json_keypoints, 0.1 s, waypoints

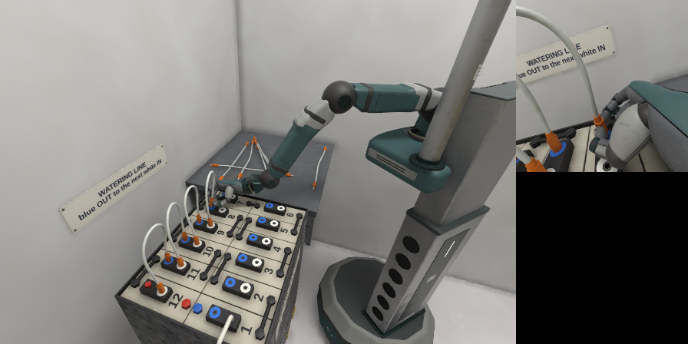R 290 735 902, -28 83 -47, 92 38 12, 2, tips 16 34 107, 19 58 109, 7 45 63. Base. Camera -408 858 1479, 77 -35 -54, -42 -91 -1
{"arm": {"points": [324.2, 634.8, 959.0, 280.0, 730.8, 901.0, 300.6, 739.2, 903.6], "thumb": [16.4, 34.1, 106.9], "index": [18.8, 57.8, 109.3], "middle": [6.6, 45.3, 62.8]}, "base": [0.0, 0.0, 0.000]}

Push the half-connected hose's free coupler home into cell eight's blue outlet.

{"arm": {"points": [322.8, 632.9, 961.2, 280.2, 729.5, 903.2, 298.7, 736.9, 905.5], "thumb": [20.0, 59.8, 89.0], "index": [24.6, 31.9, 85.6], "middle": [6.7, 44.5, 62.9]}, "base": [-0.1, 0.0, 0.001]}
